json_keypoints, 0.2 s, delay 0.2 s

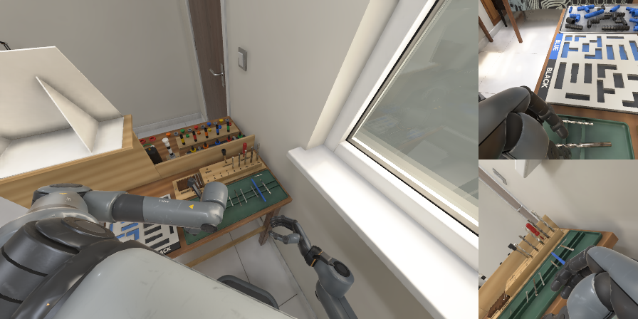R 363 -19 57, -9 98 -17, 99 6 -16, 30, tips 17 23 123, 26 70 125, 6 70 124, -15 70 121. L 296 278 49, 37 32 -87, 92 -24 31, 2, tips 17 -33 124, 25 -60 125, 6 -44 75, -13 -40 66. Base. Head 20 48. Camera 124 27 665, 63 23 -74, 34 -94 0
{"right": {"points": [373.7, -136.6, 78.3, 338.7, -20.4, 61.4, 388.3, -17.5, 53.3], "thumb": [17.0, 23.4, 123.5], "index": [25.6, 70.1, 124.6], "middle": [5.6, 70.3, 124.5], "ring": [-14.7, 70.1, 121.2]}, "left": {"points": [251.0, 239.5, 152.8, 306.3, 275.6, 52.0, 285.6, 281.1, 45.1], "thumb": [16.7, -32.8, 123.9], "index": [24.6, -59.6, 124.8], "middle": [5.6, -44.0, 74.7], "ring": [-13.1, -40.2, 66.4]}, "base": [0.0, 0.0, 0.000], "head": [0.352, 0.838]}

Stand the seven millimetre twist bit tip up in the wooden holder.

{"right": {"points": [373.7, -136.6, 78.4, 338.5, -20.4, 61.5, 388.5, -17.5, 53.3], "thumb": [17.1, 23.0, 123.8], "index": [25.6, 69.7, 124.7], "middle": [5.6, 69.9, 124.6], "ring": [-14.8, 70.4, 121.2]}, "left": {"points": [256.4, 249.5, 138.4, 311.8, 285.1, 37.5, 291.4, 290.7, 30.7], "thumb": [16.8, -32.9, 123.9], "index": [24.5, -59.4, 125.0], "middle": [5.6, -44.0, 74.8], "ring": [-13.1, -40.2, 66.5]}}
